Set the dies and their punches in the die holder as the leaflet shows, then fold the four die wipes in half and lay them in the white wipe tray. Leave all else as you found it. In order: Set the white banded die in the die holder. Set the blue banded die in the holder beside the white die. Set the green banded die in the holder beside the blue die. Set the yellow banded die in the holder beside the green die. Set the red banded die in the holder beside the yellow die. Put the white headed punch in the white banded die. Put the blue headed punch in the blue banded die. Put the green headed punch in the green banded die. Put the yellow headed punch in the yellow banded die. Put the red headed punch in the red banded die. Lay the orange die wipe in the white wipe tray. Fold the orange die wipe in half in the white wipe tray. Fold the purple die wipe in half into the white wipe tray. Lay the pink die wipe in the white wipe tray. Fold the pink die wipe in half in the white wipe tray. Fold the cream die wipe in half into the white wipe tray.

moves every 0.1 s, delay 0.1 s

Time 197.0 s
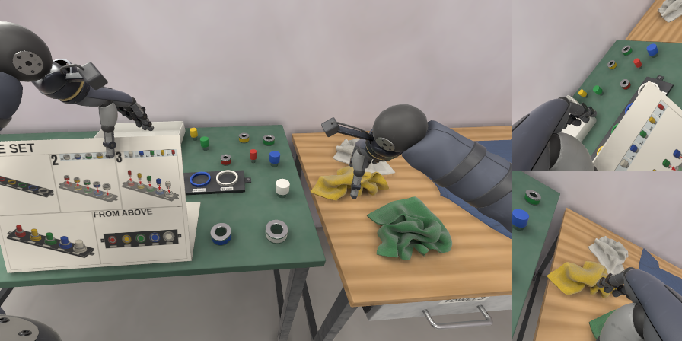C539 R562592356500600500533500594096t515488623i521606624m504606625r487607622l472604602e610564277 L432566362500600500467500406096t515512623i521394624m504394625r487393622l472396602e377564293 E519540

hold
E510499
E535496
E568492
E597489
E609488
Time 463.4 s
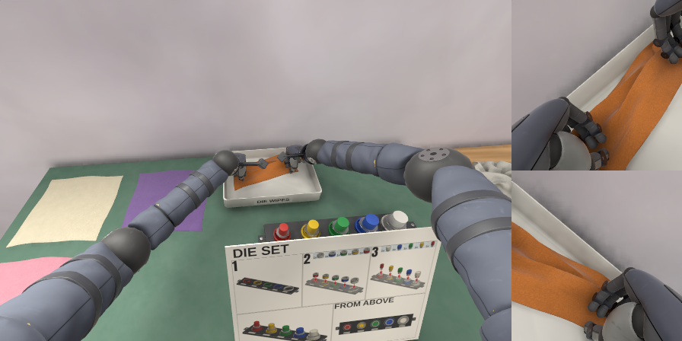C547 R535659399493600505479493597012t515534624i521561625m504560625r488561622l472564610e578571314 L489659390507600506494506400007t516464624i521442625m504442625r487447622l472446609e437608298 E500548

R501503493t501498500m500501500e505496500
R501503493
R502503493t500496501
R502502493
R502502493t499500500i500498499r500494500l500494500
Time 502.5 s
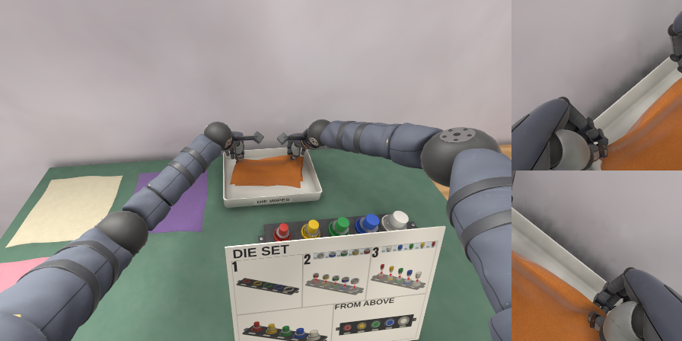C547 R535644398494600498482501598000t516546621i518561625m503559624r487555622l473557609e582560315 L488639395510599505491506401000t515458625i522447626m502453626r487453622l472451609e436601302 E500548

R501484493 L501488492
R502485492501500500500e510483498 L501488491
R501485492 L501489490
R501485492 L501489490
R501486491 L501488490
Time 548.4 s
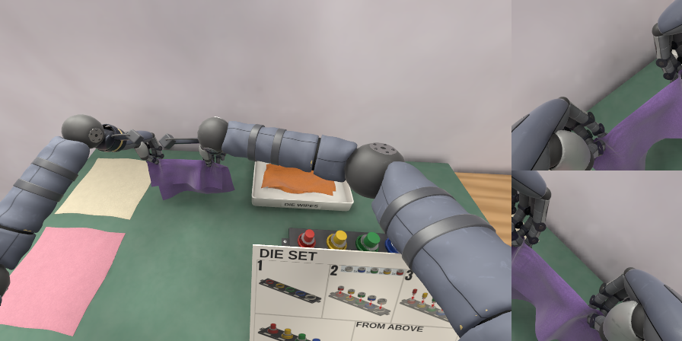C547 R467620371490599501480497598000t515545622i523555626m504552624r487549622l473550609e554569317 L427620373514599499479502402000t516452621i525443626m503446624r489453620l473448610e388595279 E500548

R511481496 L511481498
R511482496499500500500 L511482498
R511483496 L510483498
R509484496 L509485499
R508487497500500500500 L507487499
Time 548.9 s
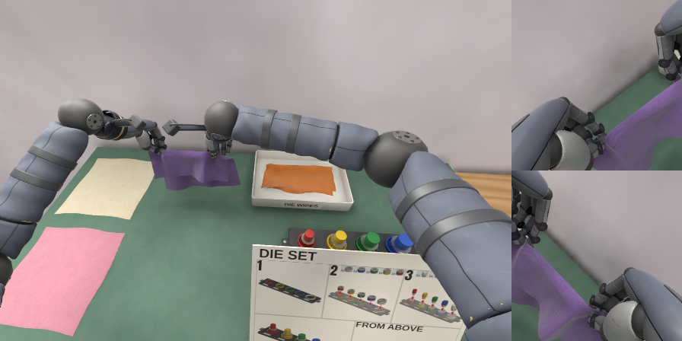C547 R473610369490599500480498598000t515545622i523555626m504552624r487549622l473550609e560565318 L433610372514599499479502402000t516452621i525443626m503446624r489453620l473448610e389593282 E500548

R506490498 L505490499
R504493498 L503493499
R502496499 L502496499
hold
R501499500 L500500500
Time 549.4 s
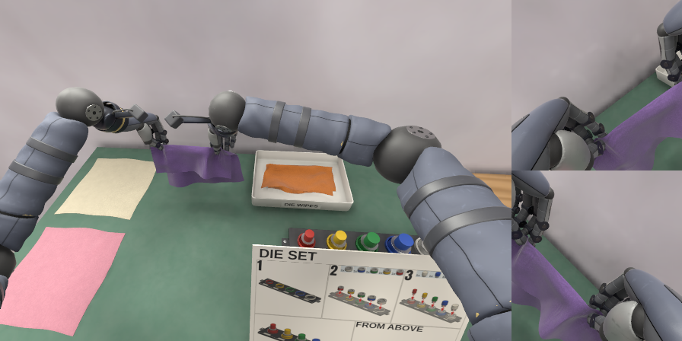C547 R475606368490599500480498598000t515545622i523555626m504552624r487549622l473550609e562563318 L435606371514599499479502402000t516452621i525443626m503446624r489453620l473448610e389592284 E500548

hold
hold
hold
hold
hold
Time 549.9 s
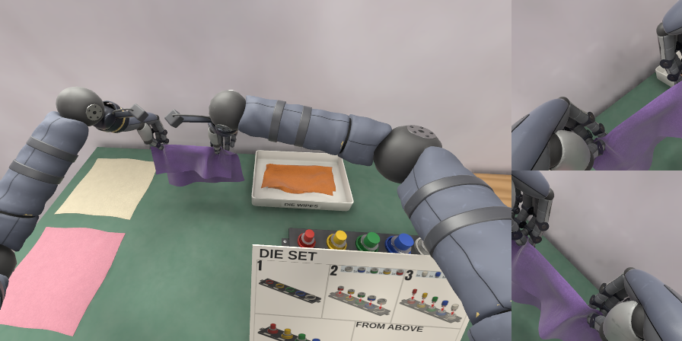C547 R475606368490599500480498598000t515545622i523555626m504552624r487549622l473550609e562563318 L435606372514599499479502402000t516451621i525443626m503446624r489453620l473448610e389592284 E500548

Lm502509496
hold
hold
hold
hold
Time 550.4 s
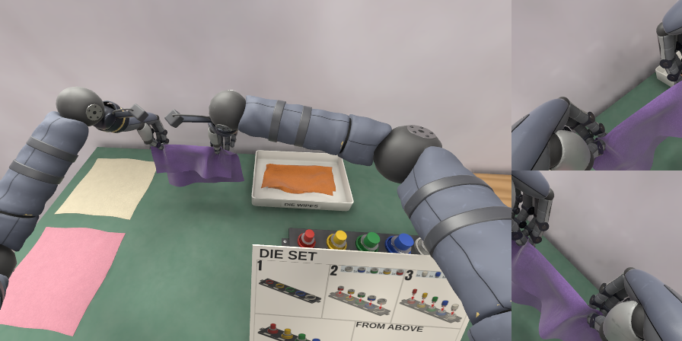C547 R475606368490599500480498598000t515545622i523555626m504552624r487549622l473550609e562563318 L435606372514599499479502402000t516451621i525443626m504445624r489453620l473448610e389592284 E500548

hold
hold
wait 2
R502501499 L501500500
R505501499 L504500500
R509501499 L509500499
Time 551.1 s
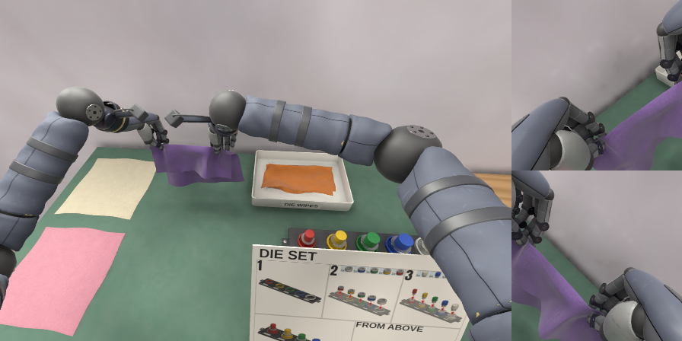C547 R476606368490599500480498598000t515545622i523555626m504552624r487549622l473550609e563563318 L435606372514599499479502402000t516451621i525443626m504445624r489453620l473448610e390592284 E500548

R514501499 L513499499
R519501499e516498499 L517499499
R522501499500501500500e520496498 L521499499
R525500499e523500496 L524499498
R527501498e524502495 L525499498
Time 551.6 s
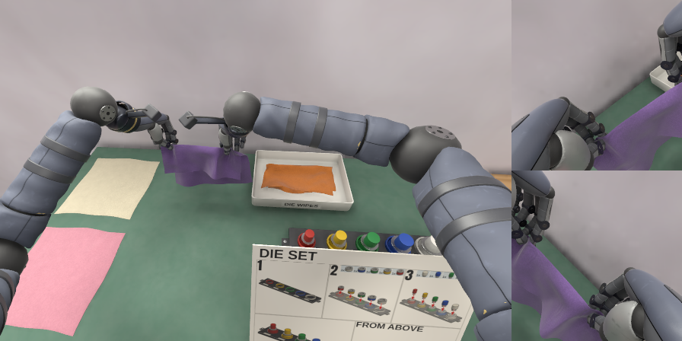C547 R484606367490599501481497598000t515545622i523555626m504552624r487549622l473550609e573563317 L444606371514599499478502402000t516451621i525443626m504445624r489453620l473448610e394593287 E500548

R527502498e525501494 L526499498
R527501498 L527500498
R528501498500501500500 L527499498
R527501498 L527499498
R527501498 L526499498
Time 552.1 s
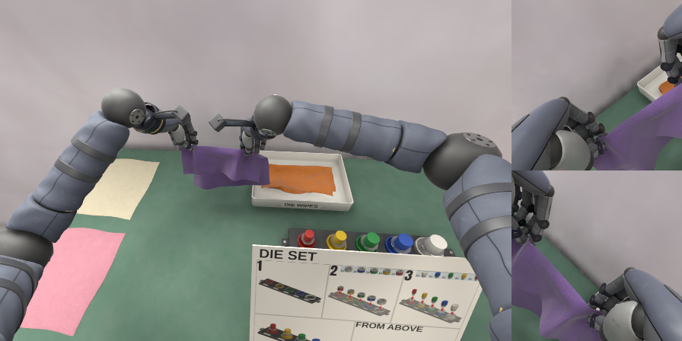C547 R499607366489599501482497598000t515545622i523555626m504552624r487549622l473550609e586564313 L459605370514599499479502402000t516451621i525443626m504445624r489453620l473448610e401595292 E500548

R527502498 L526500498
R527502498 L527499498
R527501498500501500500e521497490 L527499499
R527501498 L526499498
R527501499 L526499498
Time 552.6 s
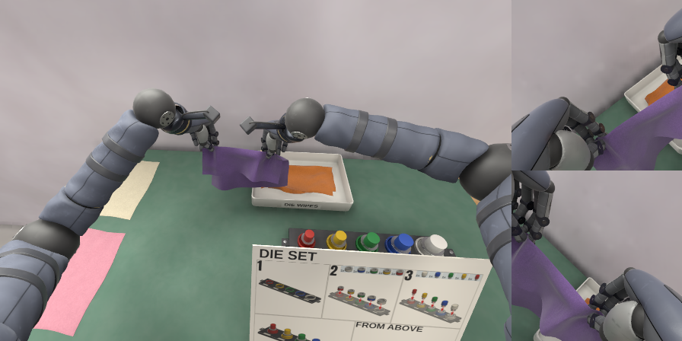C547 R514608365489599501483497599000t515545622i523555626m504552624r487549622l473550609e599564307 L473605369514599499479502402000t516451621i525443626m504445624r489453620l473448610e410596298 E500548

R527501498 L527499498
R527501498 L527499498
R527501498500501500500 L526500498
R527502498 L526500498
R526502498 L526500498
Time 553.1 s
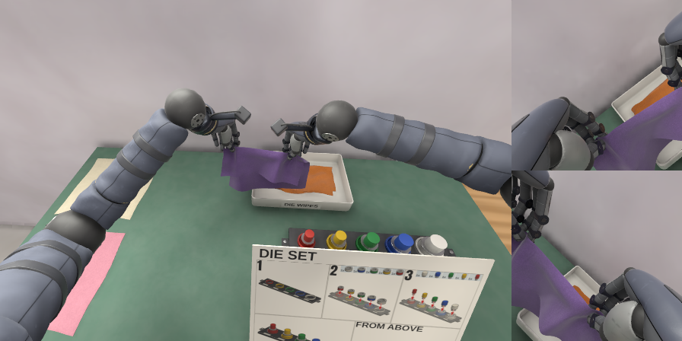C547 R528608364489599501484497599000t515545622i523555626m504552624r487549622l473550609e609564299 L488605367514599499478502402000t516451621i525443626m504445624r489453620l473448610e421597302 E500548

R527503498e518494485 L526501498
R527503498e518495484 L527502498
R527503498 L527502498
R527504498 L526503498
R527505498 L526503498
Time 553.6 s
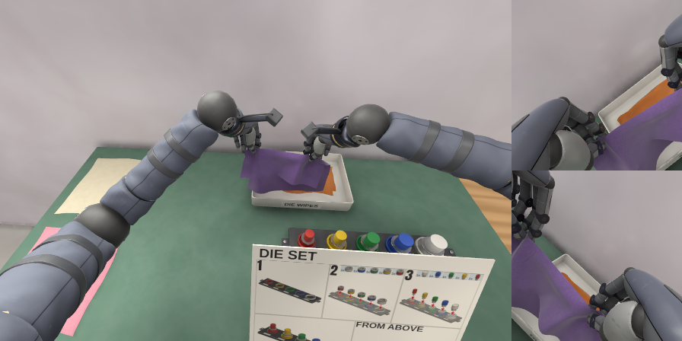C547 R543610363489599501484497599000t515545622i523555626m504552624r487549622l473550609e619562290 L503606366514599499478502402000t516451621i525443626m504445624r489453620l473448610e432597305 E500548

R525507498 L525506498e516498504
R523510498 L522509498
R517515499 L515514499
R509519500 L509518499
R504518500 L503518500
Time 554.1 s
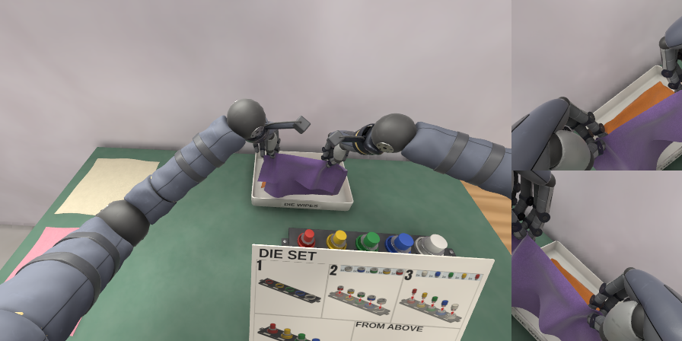C547 R554616362489599501484497599000t515545622i523555626m504552624r487549622l473550609e623564283 L514611365514599499478502402000t516451621i525443626m504445624r489453620l473448610e438598305 E500548

R501514500 L500515500
R500510500 L499510500
R500506500 L499506500
R500503500
hold
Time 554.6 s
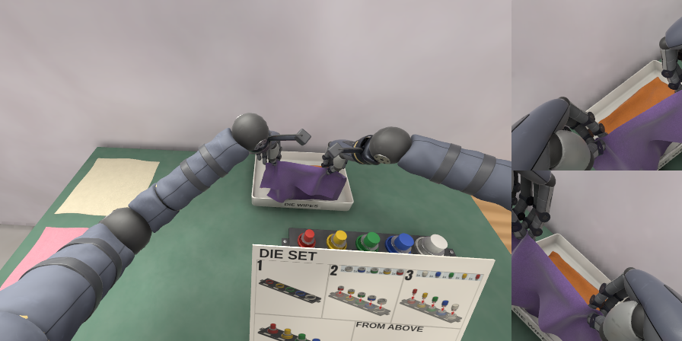C547 R555621362489599501484497599000t515545622i523555626m504552624r487549622l473550609e624566283 L515617365514599499479502402000t516451621i525443626m504445624r489453620l473448610e438600304 E500548

hold
hold
Re500493502
Re500485504
Re500480505
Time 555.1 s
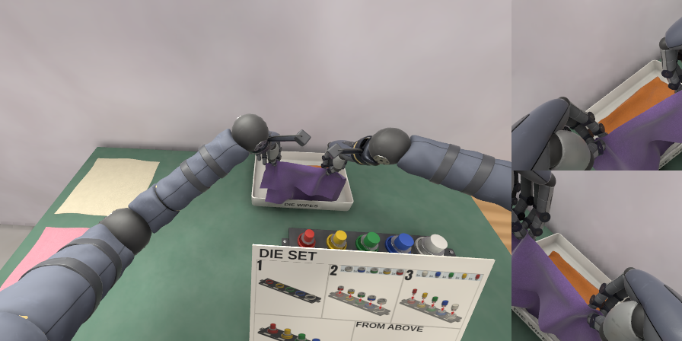C547 R555622362489599501484497599000t515545622i523555626m504552624r487549622l473550609e624563283 L515617365514599499479502402000t516451621i525443626m504445624r489453620l473448610e438600304 E500548

Re499481505
Re499478505
Re498476506
Re497478506
Re495478506 Le499498499
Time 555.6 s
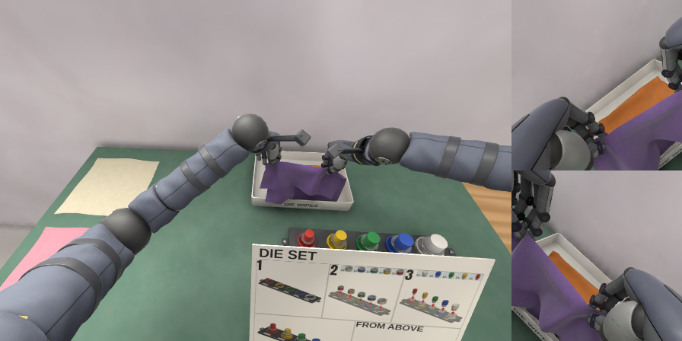C547 R555621362489599501484497599000t515545622i523555626m504552624r487549622l473550609e623551286 L515616365514599499479502402000t516451621i525443626m504445624r489453620l473448610e438600304 E500548

Re495477506
Re494477506
Re491475507
Re493480505
hold
